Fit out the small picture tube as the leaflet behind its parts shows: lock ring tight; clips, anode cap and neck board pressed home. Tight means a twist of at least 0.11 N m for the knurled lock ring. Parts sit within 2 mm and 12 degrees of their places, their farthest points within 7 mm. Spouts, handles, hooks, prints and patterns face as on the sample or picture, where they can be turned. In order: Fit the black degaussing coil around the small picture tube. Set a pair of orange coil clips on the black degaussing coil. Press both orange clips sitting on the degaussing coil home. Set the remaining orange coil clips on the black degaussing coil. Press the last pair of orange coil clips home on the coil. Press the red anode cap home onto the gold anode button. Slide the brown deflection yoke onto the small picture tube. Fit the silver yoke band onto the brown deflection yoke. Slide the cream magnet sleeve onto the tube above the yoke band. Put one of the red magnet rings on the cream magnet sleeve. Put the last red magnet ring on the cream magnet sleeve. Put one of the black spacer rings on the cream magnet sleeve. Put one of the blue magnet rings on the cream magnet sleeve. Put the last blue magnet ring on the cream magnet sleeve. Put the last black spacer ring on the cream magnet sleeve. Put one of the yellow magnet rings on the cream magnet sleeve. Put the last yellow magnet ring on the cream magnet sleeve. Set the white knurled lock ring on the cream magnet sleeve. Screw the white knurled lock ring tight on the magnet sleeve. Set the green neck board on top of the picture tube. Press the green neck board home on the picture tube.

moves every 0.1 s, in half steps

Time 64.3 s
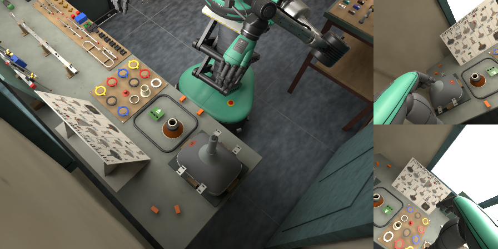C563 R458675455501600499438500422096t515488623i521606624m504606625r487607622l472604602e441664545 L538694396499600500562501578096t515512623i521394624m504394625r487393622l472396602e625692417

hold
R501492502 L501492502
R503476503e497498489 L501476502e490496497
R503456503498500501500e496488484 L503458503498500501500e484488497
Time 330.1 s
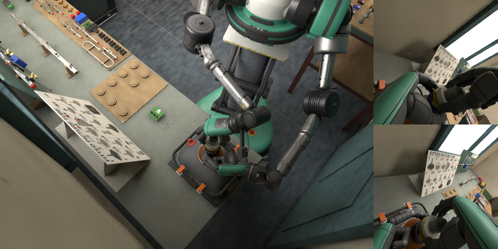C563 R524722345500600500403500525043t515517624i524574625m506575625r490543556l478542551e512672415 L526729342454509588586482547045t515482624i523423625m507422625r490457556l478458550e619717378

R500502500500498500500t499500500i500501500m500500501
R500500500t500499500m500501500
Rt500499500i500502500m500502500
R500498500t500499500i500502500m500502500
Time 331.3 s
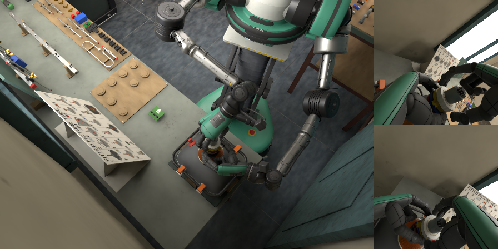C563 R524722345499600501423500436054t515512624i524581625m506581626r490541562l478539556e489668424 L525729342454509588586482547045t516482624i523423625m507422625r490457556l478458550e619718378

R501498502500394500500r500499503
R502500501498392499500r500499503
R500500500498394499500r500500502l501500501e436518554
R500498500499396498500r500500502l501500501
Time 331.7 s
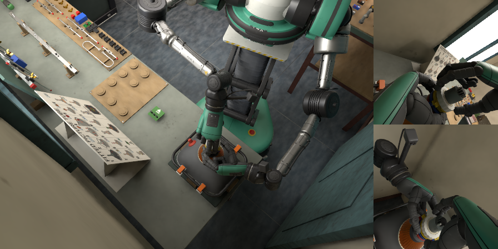C563 R524722345499600501488500401054t515512624i524581625m506581626r490540565l478539559e474669435 L525729342454509588586482547045t516482624i523423625m507422625r490457556l478458550e619718378

R500496500501398498500
R499498498500400500500
R499500498498402499500
R501500498499402498500
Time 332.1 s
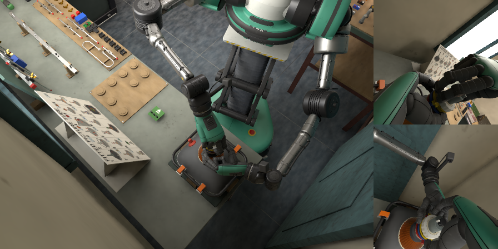C563 R524722345499600500556501417054t515512624i524581625m506581626r490540566l479539560e470675439 L525729342454509588586482547045t516482624i523423625m507422625r490457556l478458550e619718378

R501500498500400500500e530532469
R501500498500398500500
R501500498499396502500
R502504501500406500500
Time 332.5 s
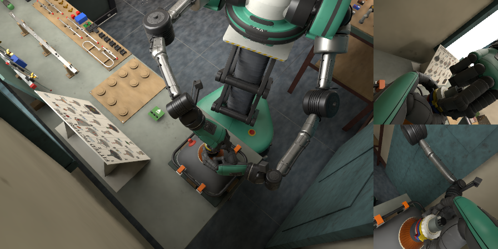C563 R524722345500600500597501474054t515512624i524581625m506581626r490540566l479539560e479681430 L525729342454509588586482547045t516482624i523423625m507422625r490457556l478458550e619717378

R504500501500426500500
R501500502500454500500
R499498502499480502500 Lt501482497i500508499
R498500501499494502500
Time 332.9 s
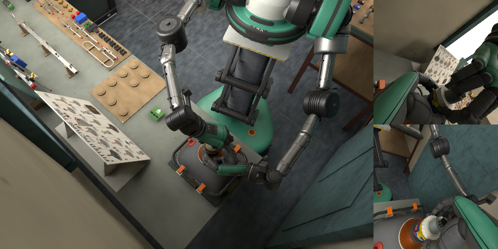C563 R524722345500600500600500502054t515512624i524581625m506581626r490540566l479539560e490681423 L525729342454509588586482547045t516482624i523423625m507422625r490457556l478458550e619718378

hold
hold
hold
R502498501
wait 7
R500502500t500503500i500497500m500497499
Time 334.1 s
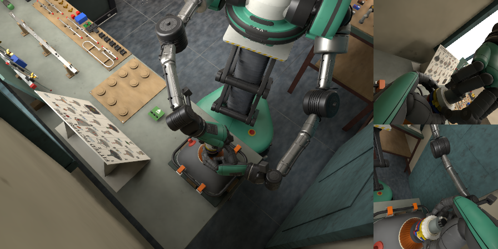C563 R524722345500600500600500503054t515512624i524581625m506581626r490540566l479539560e490681423 L525729342454509588586482547045t515482624i524423626m507423625r490457556l478458550e619717378

R500502500500502500500t500505500i500495500m500495499
R500502500t500505500i500495500m500495500
R500500500500506500500t500504500i500495500m500496500
R500500500500520500500t500504500i500495500m500501500e472498517
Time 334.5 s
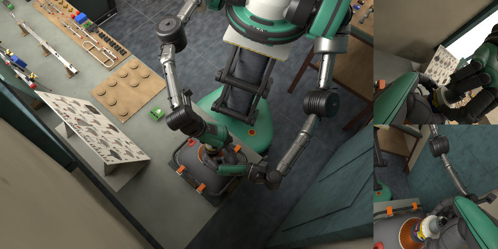C563 R524722345500600500600500499045t515516624i524576625m506577625r490540566l479539560e490681423 L526729342454509588586482547045t515482624i524423626m507422625r490457556l478458550e619717378

R500500500500542500500i499499500m500498500
R498500499500572500500t501511499i499496500m500495499r500500497l500500498
R498498501500594500500t502518497i499492499m500491498
R499498502499602498500t501518497r500500497l501500497e430480563
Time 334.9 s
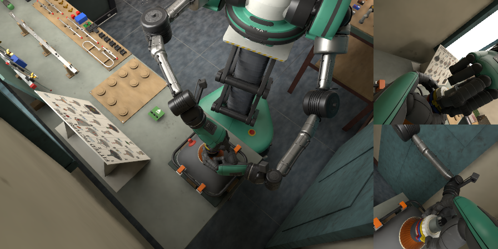C563 R524723345499600501590502456043t515519624i524577626m506577625r490540564l479539558e477681432 L525729342454509588586482547045t515482624i524423626m507422625r490457556l478458550e620718378

R499498502499602498500t501518496i498488498m500489497r500500497
R502498501498600499500i498488498l501501498
R502500501500598500500r500500497l500500498
R502500501501600498500r500500497l500500498e502478501
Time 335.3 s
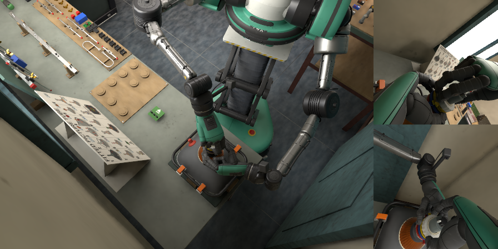C563 R524723345499600501532501405042t515519624i524576626m506577625r490540561l479540555e470673439 L526729342454509588586482547045t515482624i524423626m507422625r490457556l478458550e620718378

R500500500501606498500
R500500500500608500500r500501497l500501498
R500500500500608500500
R500500500500608500500
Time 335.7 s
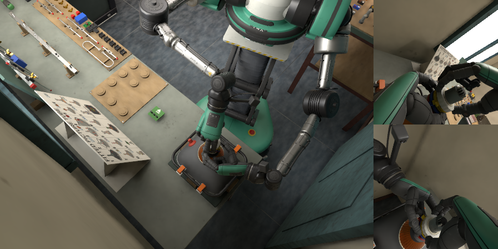C563 R524723345500600501458501409042t515519624i524576626m506576625r490541558l478541553e476670434 L526729342454509588586482547045t515482624i524423626m507422625r490457556l478458550e619718378

R498500499500610500500r500501499l500501498e575490441 Lt503482496i499509498
R498500499499610502500e585484443
R498500499499608502500
R498500499499608502500m500491498r500501499e595508451
